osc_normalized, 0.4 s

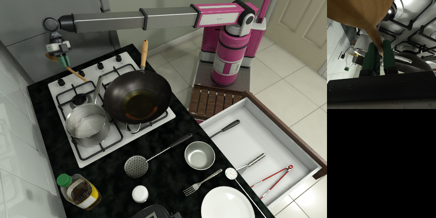R 757 -846 1050, 49 28 -83, -86 33 -39, 10. Camera 1390 -156 1774, -54 -17 -82, -24 97 -4

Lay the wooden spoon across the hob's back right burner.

[0.213, 0.038, -0.416, 0.133, 0.139, 0.230, 0.99]
